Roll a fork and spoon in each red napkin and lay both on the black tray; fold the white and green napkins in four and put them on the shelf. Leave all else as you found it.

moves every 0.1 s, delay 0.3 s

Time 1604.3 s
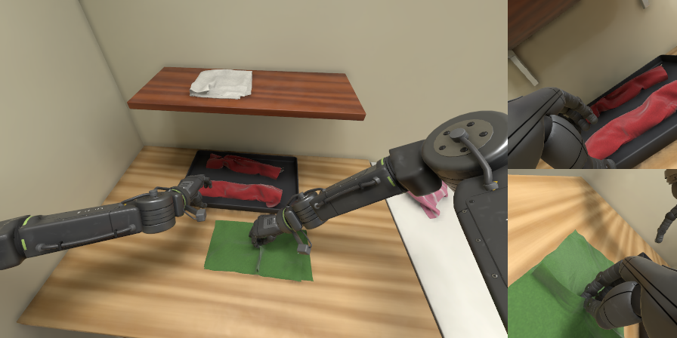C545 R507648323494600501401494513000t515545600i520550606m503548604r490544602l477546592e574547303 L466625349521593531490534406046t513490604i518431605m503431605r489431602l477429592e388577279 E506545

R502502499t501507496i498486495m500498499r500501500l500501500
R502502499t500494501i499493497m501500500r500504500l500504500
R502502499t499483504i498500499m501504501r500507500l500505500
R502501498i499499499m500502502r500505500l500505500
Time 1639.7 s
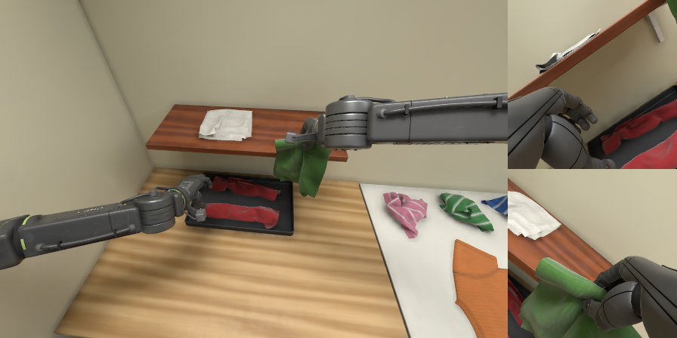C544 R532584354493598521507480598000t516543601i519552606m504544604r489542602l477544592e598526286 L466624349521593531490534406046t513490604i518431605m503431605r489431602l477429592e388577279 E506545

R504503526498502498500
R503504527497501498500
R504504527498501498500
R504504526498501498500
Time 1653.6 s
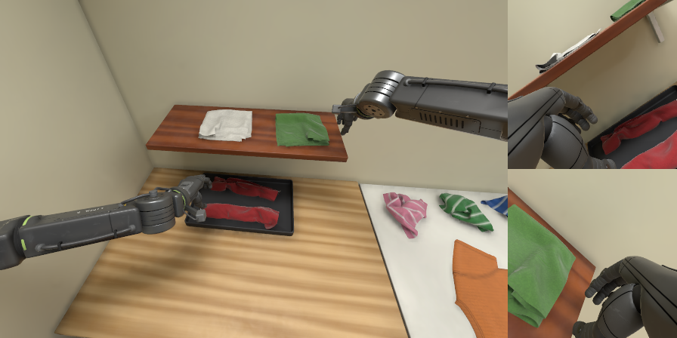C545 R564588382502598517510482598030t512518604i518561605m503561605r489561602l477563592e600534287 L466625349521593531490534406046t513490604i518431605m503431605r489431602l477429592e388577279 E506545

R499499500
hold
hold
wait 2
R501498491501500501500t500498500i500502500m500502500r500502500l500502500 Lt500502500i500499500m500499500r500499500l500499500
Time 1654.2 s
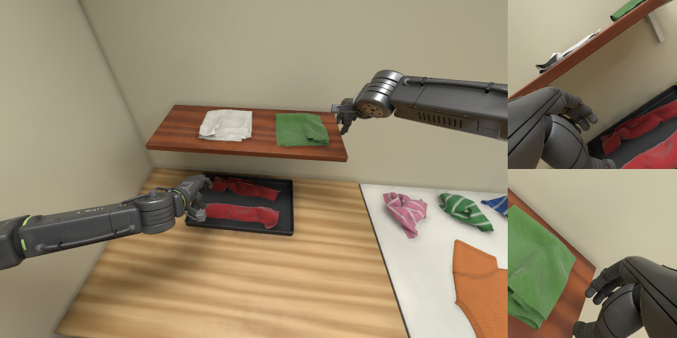C545 R564588383502598517510483598030t512518604i518561605m503561605r489561602l477563592e599534287 L466625349521593531490534406046t513490604i518431605m503431605r489431602l477429592e388577279 E506545

R501497484t500497500i500503500m500503500r500503500l500503500e509496491 L500499497t500503500i500498500m500498500r500498500l500498500
R501495476502500502500t500495500i500505500m500505500r500505500l500505500e515494485 L500498496t500503500i500497500m500497500r500497500l500497500
R502494471503500502500t500497500i500502500m500502500r500502500l500502500
R502493467504499502500t500493500i500506500m500506500r500506500l500506500 L500497495t500504500i500496500m500496500r500496500
R502494465503499502500t500498500i500502500m500502500r500502500l500502500 Lt500502500i500498500m500498500r500498500l500499500
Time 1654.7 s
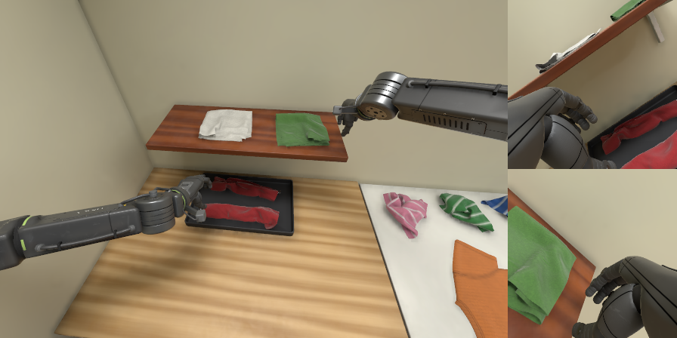C545 R564587380501598518510482598034t512516604i518563605m503563605r489563603l477565592e601534286 L466625348521593531490534406049t513491604i518430605m503430605r489430603l477427592e388577279 E506545

R501495465503499502500t500493500i500507500m500507500r500507500l500507499 L500498495t500505500i500495500m500495500r500495500l500496499
R501497467503499503500t500498500i500502500m500502500r500502500l500501499 L500498496t500502500i500498500m500498500r500498500l500497499
R500500469503499503500t500493500i500506500m500507500r500507500l500506499e516503480 L500498496t500505500i500495500m500495500r500495500l500495498
R499502470503499503500t501498500i500501500m500502500r500502500l500502500 L500498496t500502500i500498500m500498500r500498500l500498499
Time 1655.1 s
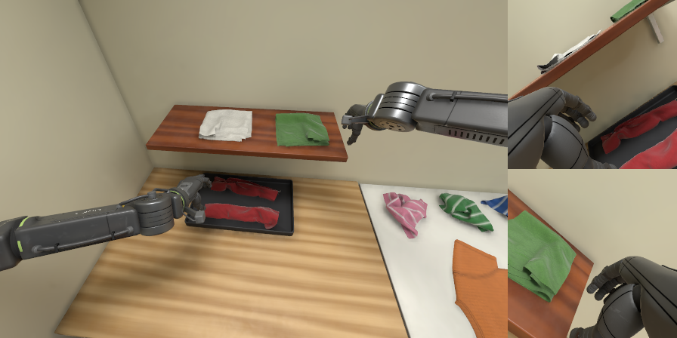C544 R565585368499597523510477597045t512511604i518568605m503568605r489568603l476570592e610533277 L466624347521593531490534406057t512495604i518426605m503426605r489426603l477424592e387576279 E506545

R499506470503500502500t501493500i500507500m500507500r500507500l501503500 L500498496t500506500i500495500m500494500r500495500l500495498
R499509469503500502500t500498500i500502500m500502500r500502500l501499500 L499497495t500503500i500498500m500498500r500498500l500498499
R499513469503499502500t500493500i500507500m500507500r500507499l500505498 L499497495t500506500i500494500m500494500r500494500l499494497
R499515469503499503500t500497500i500502500m500502500r500502499l500504499 L499497495t500502500i500498500m500498500r500498499l499497499
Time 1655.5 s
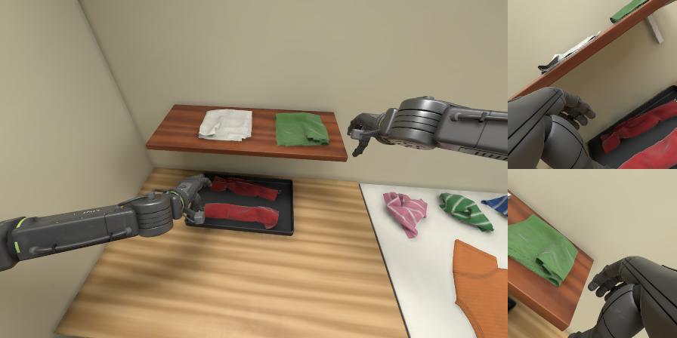C544 R564585359495596527510474596054t512506604i518572605m503573605r489573603l476575591e615534271 L466623346521593531490534406064t512499604i518422605m503422605r489422603l477422591e387576278 E506545

R498516471503499503500t500493500i500507500m500507500r500507500l500506498 L500498496t500506500i500495500m500494500r500494499l499495498
R499515472503499503500t500497500i500503500m500502500r500502500l500503499 L500498496t500503500i500498500m500497500r500497500l500498499
R499515475503499502500t500493500i500507500m500507500r500507500l500506497 L500498496t500505499i500495499m500495500r500494500l500497498
R499514477t500497500i500503500m500503500r500503500l500503498e508509487 Lt500502500i500498500m500498500r500498500l500499499
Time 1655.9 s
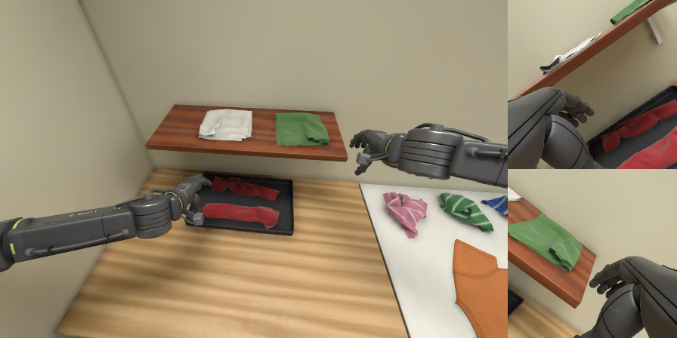C544 R564590347492595531510470595067t513499605i518579606m503579605r489580602l477580590e621540263 L466622345521593531490534406076t512505604i518416605m503417605r489417602l476416588e386575278 E506545

R498511481502499501500t500493499i500506499m500508500r500506500l500506497e505506491 L500498497t500503499i500497499m500496500r500497500l500496498
R498508485i500504499r500505500 L500499497
R499505490501500501500
hold
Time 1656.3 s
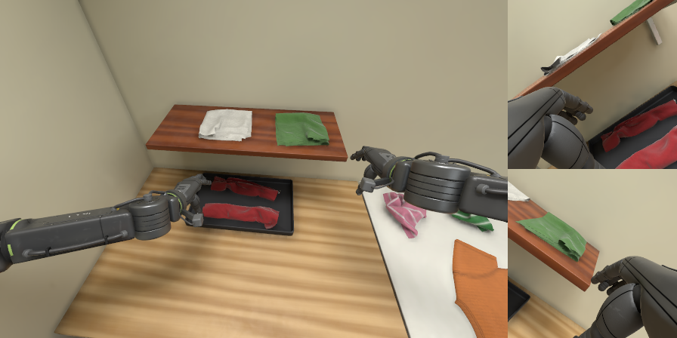C544 R564595340490593534510467594080t512493604i518586605m503585606r489586602l477583588e624544258 L466622344521593531490534406081t512509604i518412605m503412605r489412602l477416588e386575277 E506545

hold
hold
hold
hold
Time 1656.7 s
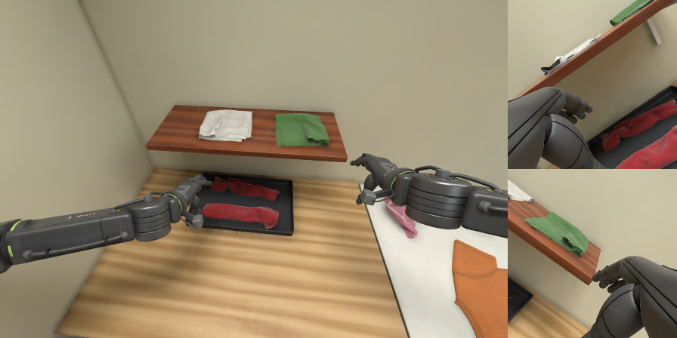C544 R563597338489593535510466593080t513489603i518589604m503590606r489590602l477588586e625545256 L466623344521593531490534406081t512511603i518411604m503410605r489410602l477412586e386576277 E506545

hold
hold
hold
hold
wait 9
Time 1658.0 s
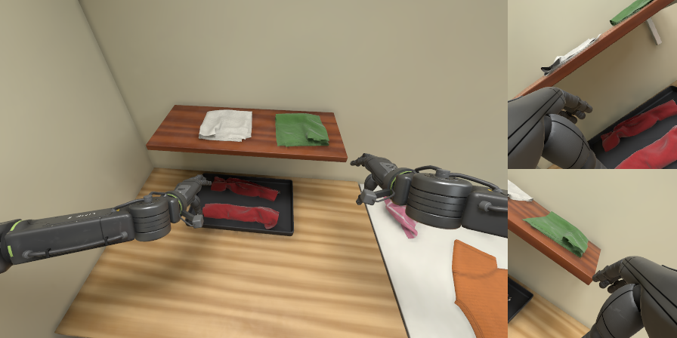C544 R563597338489593535510466594080t513489603i518589604m503590606r489590602l477588586e625545256 L466623344521593531490534406081t512510603i518411604m503410605r489410602l477412586e386576277 E506545

done
